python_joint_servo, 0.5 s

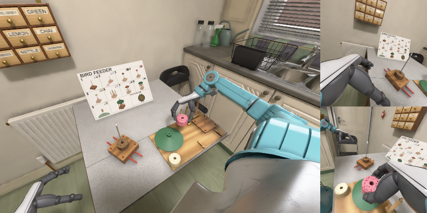R joints -5 62 20 87 107 -83 -32, 366 -445 916, -26 43 -87, 86 51 -1, 49, tips 16 15 124, 22 79 126, 4 79 125. L joints 11 18 -22 117 40 -52 46, 453 32 895, 0 -82 -57, -100 0 0, 96, tips 15 12 123, 21 -106 124, 4 -106 125. Torso joints 305. Base. Head -45 41. Camera 129 -60 1369, 54 -54 -65, -70 -71 0
right.servo_j([-0.080, 1.086, 0.348, 1.526, 1.867, -1.449, -0.566])
right.gripper.move(0.049)
right.move_thumb(0.016, 0.015, 0.124)
right.move_index(0.022, 0.079, 0.126)
right.move_middle(0.004, 0.079, 0.125)
left.servo_j([0.190, 0.317, -0.384, 2.036, 0.692, -0.906, 0.808])
left.gripper.move(0.096)
left.move_thumb(0.015, 0.012, 0.123)
left.move_index(0.021, -0.106, 0.124)
left.move_middle(0.004, -0.106, 0.125)
torso.move(0.305)
base.move(0.000, 0.000, 0.000)
head.move(-0.782, 0.707)

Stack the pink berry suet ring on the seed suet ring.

right.servo_j([0.386, 1.095, -0.042, 1.654, 1.799, -1.382, -0.226])
right.gripper.move(0.034)
right.move_thumb(0.017, 0.029, 0.122)
right.move_index(0.021, 0.070, 0.125)
right.move_middle(0.004, 0.074, 0.125)
head.move(-0.780, 0.708)
